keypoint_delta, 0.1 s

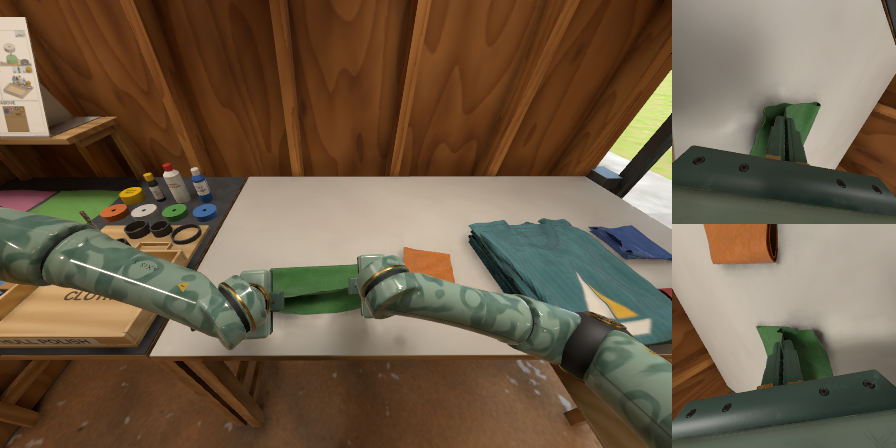R 65 455 327, -4 80 60, 5 60 -80, 2. L -143 456 291, -3 80 60, -6 -60 80, 2. Base. Head 0 40. Camera 1313, 0 65 76, 100 0 0

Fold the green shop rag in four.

R501507494499494505500501499 L501508492500499499500494506 B500500500
